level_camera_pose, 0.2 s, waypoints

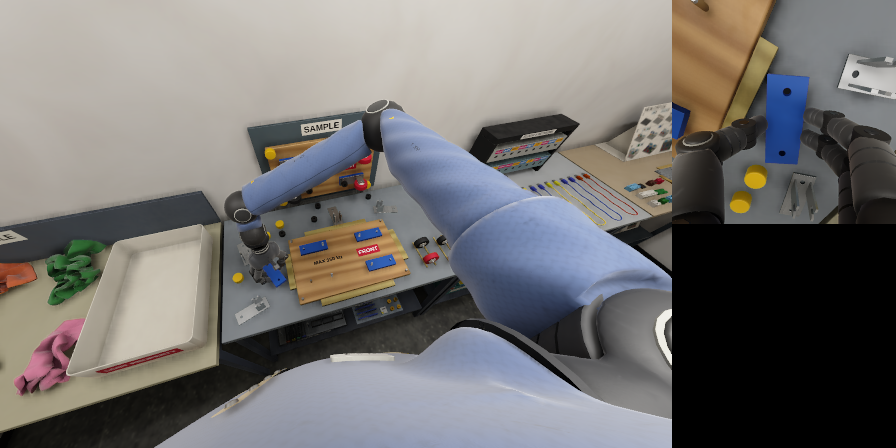R -249 810 390, -1 100 1, -75 0 -66, 41, tips 0 -31 176, 15 32 178, -15 31 178. Camera 864, 0 79 61, 100 0 0
R438703347499600501425500434041t500500500i500500500m500500500

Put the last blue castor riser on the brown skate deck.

R450699346500600500448500415026t500514496i500490498m500487497
